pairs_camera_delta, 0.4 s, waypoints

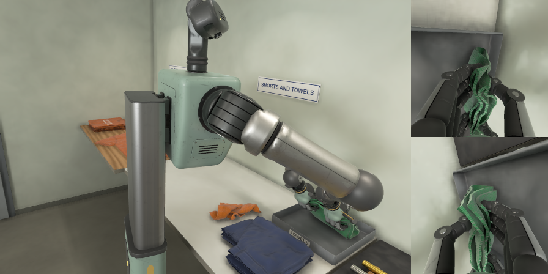R 576 352 1120, 54 61 58, -68 73 -13, 9, tips 0 -12 143, 23 11 145, 0 14 147, -23 12 145. L 499 311 1232, 58 61 54, 63 -76 17, 9, tips 0 16 145, 23 -4 146, 0 -10 148, -23 -3 147. Base. Camera 722, 5 -95 -30

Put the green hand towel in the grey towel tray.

R: position x=-13 y=+16 z=-3 rotation rx=-1.0 ry=+0.2 rz=+1.2 grip=-9 thumb thumb_x=+0 thumb_y=+6 thumb_z=-3 index index_x=+0 index_y=-2 index_z=-1 middle middle_x=+0 middle_y=-6 middle_z=-2 ring ring_x=+0 ring_y=-2 ring_z=-1 | L: position x=-13 y=+15 z=-3 rotation rx=-0.7 ry=+0.2 rz=+1.5 grip=-9 thumb thumb_x=+0 thumb_y=-13 thumb_z=-5 index index_x=+0 index_y=+5 index_z=-2 middle middle_x=+0 middle_y=+10 middle_z=-4 ring ring_x=+0 ring_y=+6 ring_z=-3 | base forward=+0 left=-1 turn_left=+0.0
